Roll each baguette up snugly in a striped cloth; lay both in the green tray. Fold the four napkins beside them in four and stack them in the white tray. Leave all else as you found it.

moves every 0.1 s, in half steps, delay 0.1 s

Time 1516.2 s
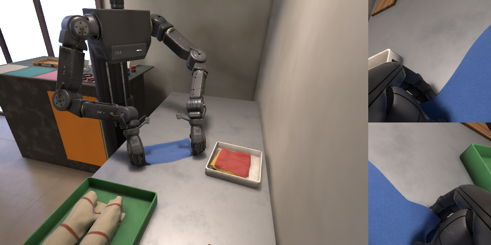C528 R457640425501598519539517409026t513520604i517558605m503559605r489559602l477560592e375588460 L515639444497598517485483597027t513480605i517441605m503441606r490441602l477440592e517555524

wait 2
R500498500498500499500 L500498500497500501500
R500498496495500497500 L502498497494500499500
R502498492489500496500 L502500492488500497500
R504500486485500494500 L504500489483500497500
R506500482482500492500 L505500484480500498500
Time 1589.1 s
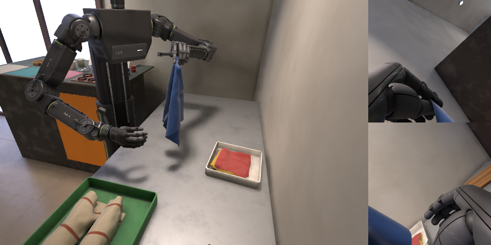C528 R463600415590511543544492410041t513513605i517566606m503566605r490566602l477567592e353578454 L494539438499553415490584553000t512459604i520456606m502460606r490462602l477461592e533546550

R497498489500490500500 L487498511501538498500e515462518
R499498490500490500500 L486498508501538498500e512468512
R501498494500488500500 L484498507501538498500e507476504
R503496495500488500500 L484498504502538501500e503488499
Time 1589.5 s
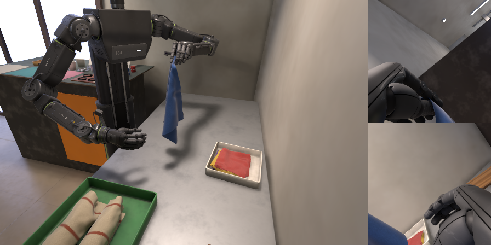C528 R463600413587511548549492413041t513513605i517566606m503566605r490566602l477567592e354576450 L491540439481554418502584554000t512459604i520456606m502460606r490462602l477461592e536539554

R502498497500488500500 L482500503502538501500e499502495
R504496498500488500500 L482498503502538501500
R504498498500488500500 L482500503501538498500
R504496498500488500500 L484500504501538498500e489532484
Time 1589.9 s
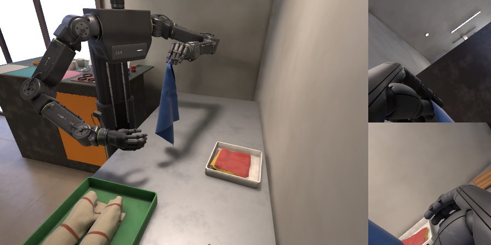C528 R463600412584510554555492417041t513513605i517566606m503566605r490566602l477567592e356575447 L488540440463554424514584553000t512459604i520456606m502460606r490462602l477461592e536538554

R504498498500488500500 L484498504500538500500e484540476
R504496498500488500500 L482500503500536500500e481544473
R504498498500488500500 L482500503500536500500e478542466
R504496498500488500500 L482498503500536500500e477540461
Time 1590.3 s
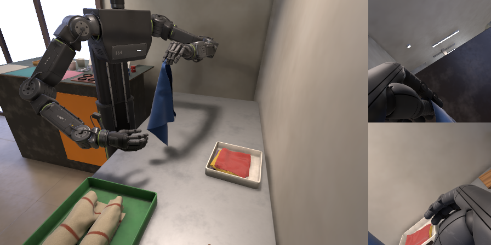C528 R464600411580510560560492421041t513513605i517566606m503566605r490566602l477567592e358574443 L485540440448555434525583549000t512459604i520456606m502460606r490462602l477461592e534543550

R504498498500488500500 L482498503500538500500e474536457
R504498498501488498500 L482498503501538498500e475532453
R504496498501488498500 L482498503501538498500
R504498498500488500500 L480500502501538498500m503509495
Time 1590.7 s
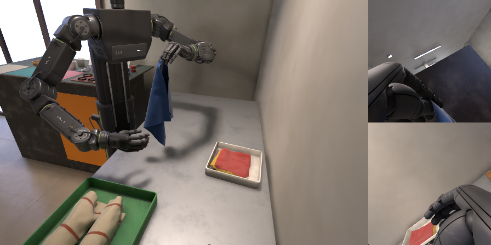C528 R464599411575510565566492425041t513513605i517566606m503566605r490566602l477567592e360573440 L481540441436555447536583543000t512459604i520456606m502460606r490462602l477461592e530549544

R504496498498488499500 L480498502500536500500
R504498498500488500500 L480498502500536500500e472510444
R505496499500488500500 L482498503502534501500
R505496499500488500500 L482498503503534499500
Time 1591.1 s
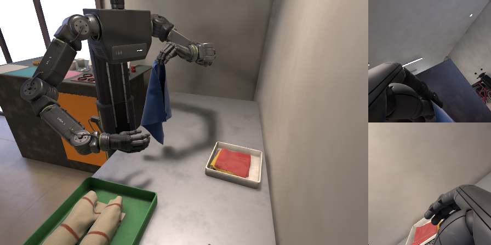C528 R465599410570509570571492430041t513513605i517566606m503566605r490566602l477567592e363572438 L478540441426556462545583535000t511459604i520456606m501459606r490462602l477461592e527551536

R504498500500490500500 L483498502501530498500
R503496499500492500500 L485498503500528500500
R502498501500492500500 L487498502500524500500
R502496501 L489498503500520500500
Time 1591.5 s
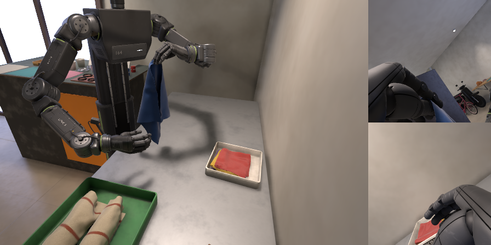C528 R466599410566509575575492434041t513513605i517566606m503566605r490566602l477567592e366571436 L475540442421556477550582527000t511459604i520456606m501459606r490462602l477461592e523551527

R502498501500494500500 L491498504501518498500
R502498501 L492498505501514498500
R502498501498496499500 L494500503500510500500
L496500502500508500500
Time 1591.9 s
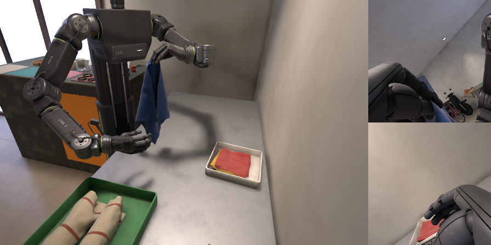C528 R466599409564508577577492437041t513513605i517566606m503566605r490566602l477567592e368571435 L473540442419556486553582521000t511459604i520457606m501459606r490462602l477461592e521549523

R501498503
L498498503
hold
hold
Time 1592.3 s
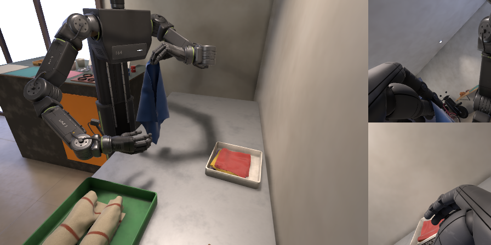C528 R466599409563509577578491438041t513513605i517566606m503566605r490566602l477567592e369571435 L473540442418556489554582520000t511459604i520457606m501459606r490462602l477461592e520549521

hold
hold
L501498505
hold
hold
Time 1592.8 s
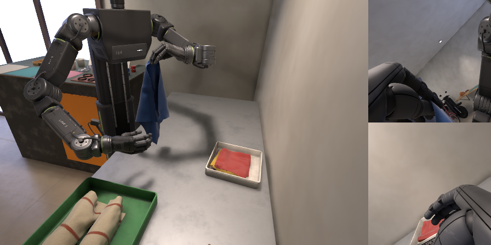C528 R466599409563509577578491438041t513513605i517566606m503566605r490566602l477567592e369571435 L473540442418556489554582520000t511459604i520457606m501459606r490462602l477461592e520549521

hold
hold
hold
hold
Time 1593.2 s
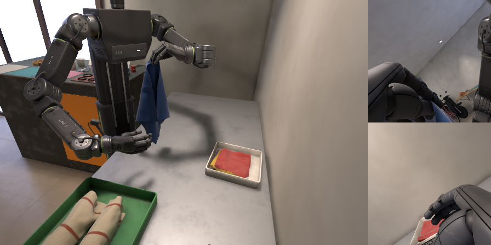C528 R466599409563509577578491438041t513513605i517566606m503566605r490566602l477567592e369571435 L473540442418556489554582520000t511459604i520457606m501459606r490462602l477461592e520549521

hold
R500498504500498500500 L499500506
R500498507499496502500 L498500508
R501496510499494502500 L497500510500502500500
R502496513499492502500 L495498513
R502494517501488503500 L493498517500504500500
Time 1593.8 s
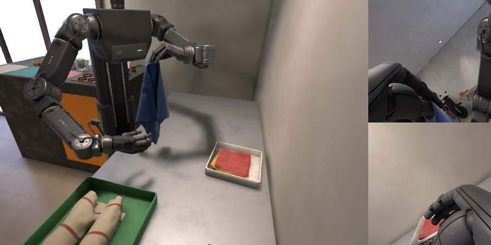C528 R466599410561509579579492440041t513513605i517566606m503566605r490566602l477567592e369571434 L472540443418557489554582519000t511459604i520457606m501459606r490462602l477461592e520549522

R500494519501486503500 L491498520498506499500
R502494524501482503500 L487498522498508499500
R503494527498480503500 L486498524498508499500
R503492530498476503500 L485498529501508498500e507498509
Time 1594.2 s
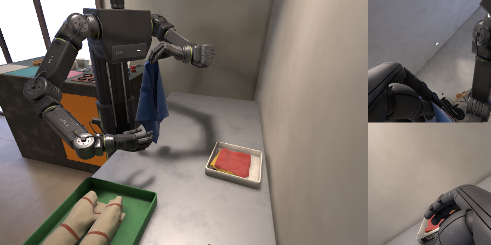C528 R466598413554510584584493447041t513513605i517566606m503566605r490566602l477567592e370570433 L471540445418557491555582517000t511459604i520457606m501459606r490462602l477461592e521550522

R503492534498472503500 L483498532501510498500e507498511
R504490537499470506500 L481498535501510498500
R504490540499468506500 L480498537501510498500
R504490540499468506500 L479498539499512497500
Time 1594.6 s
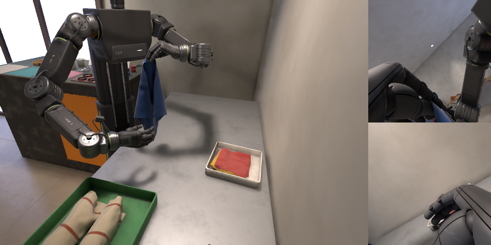C528 R466597419540512591592495461041t513513605i517566606m503566605r490566602l477567592e373568431 L468540450419558496557581515000t511459604i520457606m501459606r490462602l477461592e522550524

R503490541499468506500 L479498539498512499500
R502490543499466506500e532486482 L480500537498512499500
R501490542497466505500e532480477 L480500537500512500500
R501490542498466503500e533476475 L479498536501512498500
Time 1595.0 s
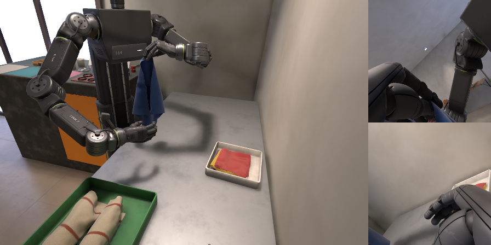C528 R466596425521513597598498479041t513513605i517566606m503566605r490566602l477567592e377567428 L464540456419559501558580511000t511459604i520457606m501459606r490462602l477461592e522551526

R500490544498466503500e534476478 L479498536501512498500
R497492545498466503500e533476480 L480498534499512497500
R496490546498466503500e532478482 L481498535498510499500
R494492545496468502500e533478483 L481500535498510499500
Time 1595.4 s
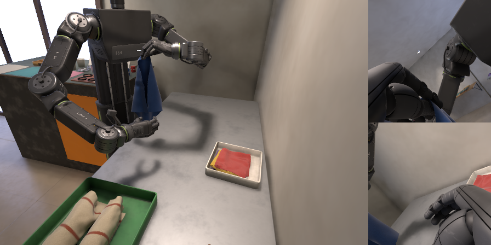C528 R466595433502514599600500498041t513513605i517566606m503566605r490566602l477567592e382563424 L461540462420560506560580507000t511459604i520457606m501459606r490462602l477461592e523552528

R494492545496468502500e533478483 L481498535500510500500
R493492547496466502500e535476484 L481498535500512500500
R493492547496466502500e539470481 L481498533500512500500
R493490547497468501500e541460478 L482498531498510499500
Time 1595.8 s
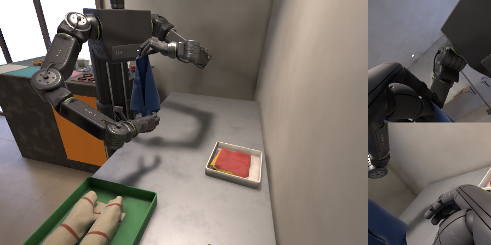C528 R464594440483516597599501517041t513513605i517566606m503566605r490566602l477567592e386559421 L458540467421560511560580503000t511459604i520457606m501459606r490462602l477461592e523553530

R492492544497470501500e545452475 L483498529498510499500
R493492540499474502500e546450476 L486500527498508499500
R493494535499476502500e546452481 L488500525500508500500
R493494531497478501500e546456485 L490500522501508498500
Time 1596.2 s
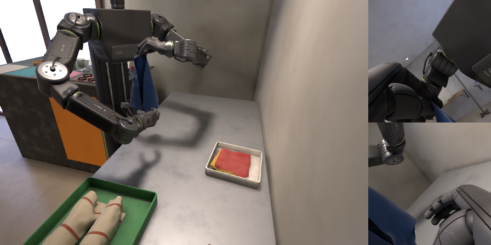C528 R462593447467516593594502534041t513513605i517566606m503566605r490566602l477567592e393552417 L455540472422560514561579499000t511459604i520457606m501459606r490462602l477461592e523553530

R495494527497482501500e544460489 L489498519
R496494523497484501500e540464491 L490498517500506500500
R496496519497488501500e536472494 L492498514
R496496514497490501500e528476496 L494500510
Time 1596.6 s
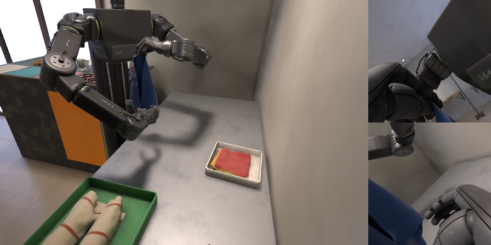C528 R461592451457517589590503543041t513513605i517566606m503566605r490566602l477567592e399545415 L454540475422561517561579498000t511459604i520457606m501459606r490462602l477461592e523553531

R497498510e520482498 L497500510500502500500
R498498508
R499498506500498500500
L498498503
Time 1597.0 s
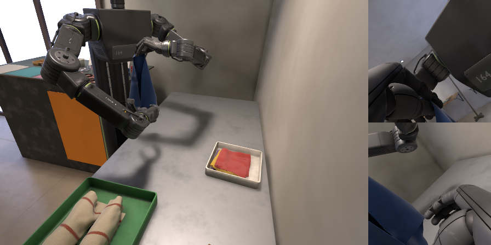C528 R461592452454517587589504546041t513513605i517566606m503566605r490566602l477567592e403541414 L453540476422561518561579497000t511459604i520457606m501459606r490462602l477461592e523554531

hold
hold
hold
hold
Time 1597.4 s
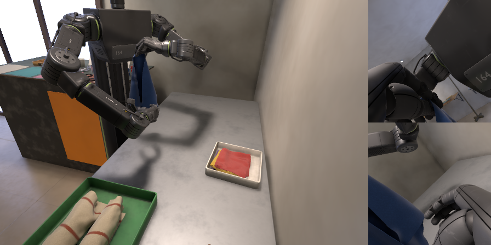C528 R461592452453517587588504547041t513513605i517566606m503566605r490566602l477567592e403541414 L453540476423561518561579497000t511459604i520457606m501459606r490462602l477461592e523554531

hold
hold
hold
hold
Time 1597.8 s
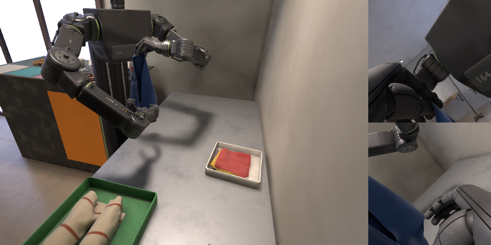C528 R461592452453517587588504547041t513513605i517566606m503566605r490566602l477567592e403541414 L453540476423561518561579497000t511459604i520457606m501459606r490462602l477461592e523554531

hold
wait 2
R498498503t500505500i500496500m500497500r500497500l500498500
R494498506500498500500i500495500m500495500r500495500l500496500
R489498510500496500500
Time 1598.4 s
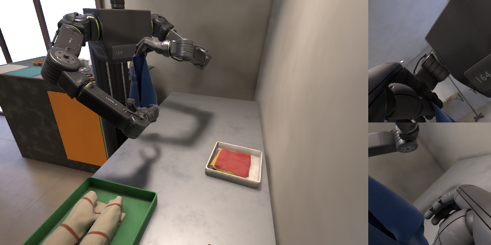C528 R461592452453517587588504547039t513514605i517565606m503565605r490566602l477567592e403541414 L453540476423561518561579497000t511459604i520457606m501459606r490462602l477461592e523554531

R484500516500494500500t500507499i500496499m500499500l500497500
R480500518500492500500t500501500i500499500m500499500
R477498524500490500500
R477498524500490500500t500498500
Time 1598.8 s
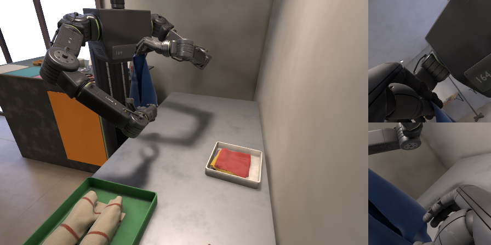C528 R458592454451517585587504549028t513520604i517560605m503562605r490561602l477563592e402541414 L453540476423561518561579497000t511459604i520457606m501459606r490462602l477461592e523554531

R476498525500490500500
R477500524500492500500
R480502523500494500500
R482502522
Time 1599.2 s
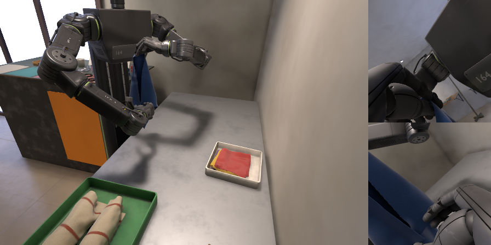C528 R454592458446517583584503554030t513518604i517561606m503561605r490561602l477563592e401540414 L453540476423561518561579497000t511459604i520457606m501459606r490462602l477461592e523554531

R485502521
R485502521
R486502520
R487502518
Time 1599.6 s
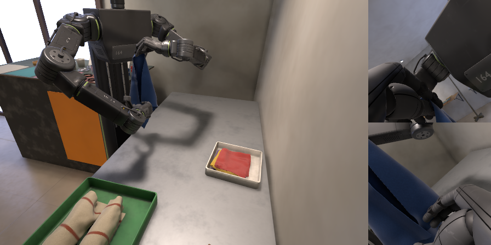C528 R452592461445517582583503555030t513518604i517561606m503561605r490561602l477563592e399540414 L453540476423561518561579497000t511459604i520457606m501459606r490462602l477461592e523554531

R490502517
R492502514
R494500510
hold
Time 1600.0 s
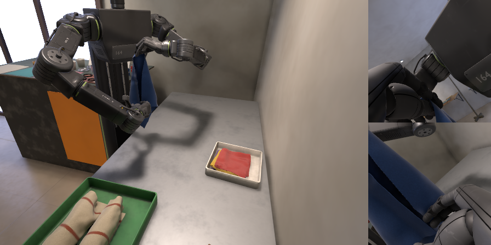C528 R450593463445517582583503555030t513518604i517561606m503561605r490561602l477563592e398540413 L453540476423561518561579497000t511459604i520457606m501459606r490462602l477461592e523554531

hold
hold
hold
hold
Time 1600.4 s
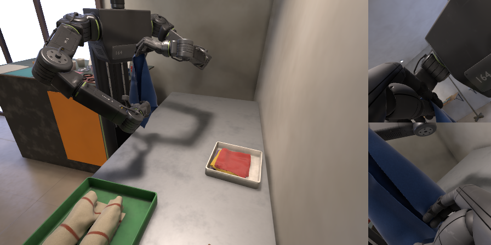C528 R450593464445517582583503555030t513518604i517561606m503561605r490561602l477563592e397540413 L453540476423561518561579497000t511459604i520457606m501459606r490462602l477461592e523554531

hold
hold
hold
hold
hold
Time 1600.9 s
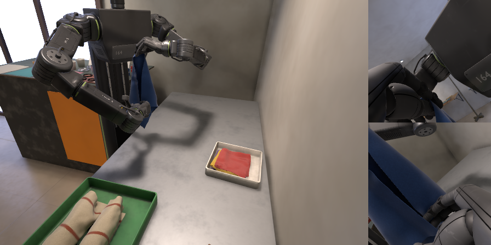C528 R450593464445517582583503555030t513518604i517561606m503561605r490561602l477563592e397540413 L453540476423561518561579497000t511459604i520457606m501459606r490462602l477461592e523554531

hold
hold
R497500505
R496500507
R493502512
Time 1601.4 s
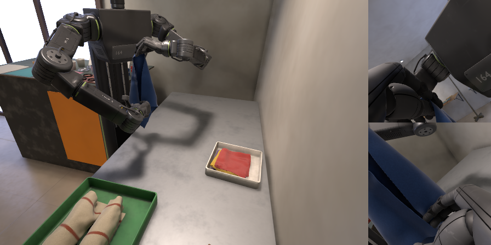C528 R450593464445517582583503555030t513518604i517561606m503561605r490561602l477563592e397540413 L453540476423561518561579497000t511459604i520457606m501459606r490462602l477461592e523554531

R492502514
R491502516
R491500516
R492500514
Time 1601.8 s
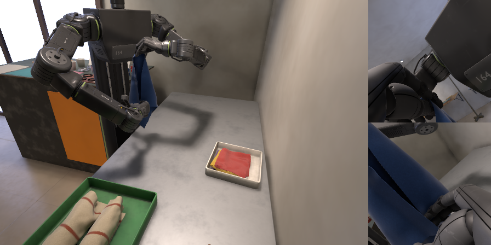C528 R448593466445517582583503555030t513518604i517561606m503561605r490561602l477563592e396540413 L453540476423561518561579497000t511459604i520457606m501459606r490462602l477461592e523554531

R493500512
hold
R497500505
hold
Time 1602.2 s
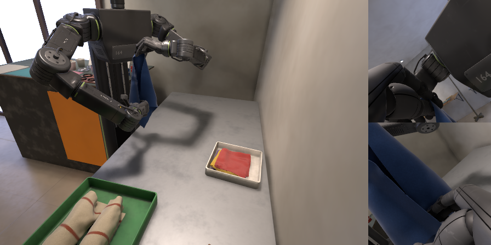C528 R447594467445517582583503555030t513518604i517561606m503561605r490561602l477563592e396541413 L453540476423561518561579497000t511459604i520457606m501459606r490462602l477461592e523554531

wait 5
Rt500503500i500496500m500498500r500498500l500498500
R500500504t500505500i500494500m500495500r500495500l500496500
R501500505i500494500l500496500
R503500506t500504500i500494500m500495500r500495500l500495500
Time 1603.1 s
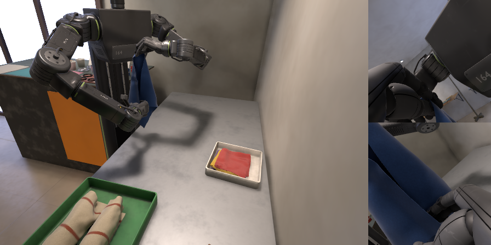C528 R447594467445517582583503555025t513521604i517557606m503559605r490559602l477561592e395541413 L453540476423561518561579497000t511459604i520457606m501459606r490462602l477461592e523554531

Rt500504500m500495500r500495500l500495500
R503498506t500504500
Rt500505499i500495499m500499500r500493500l500493500
R501498505t500501500i501500500m500499500r500499500l500499500
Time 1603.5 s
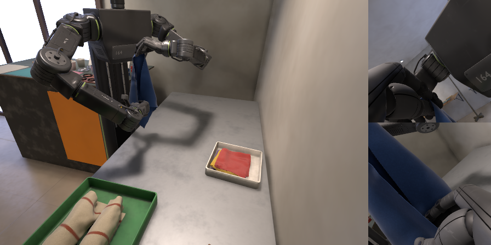C528 R448594468445517582583503555014t513526604i517551606m503553605r490553602l477555592e396541413 L453540476423561518561579497000t511459604i520457606m501459606r490462602l477461592e523554531

hold
Ri500502500
R501500503
hold
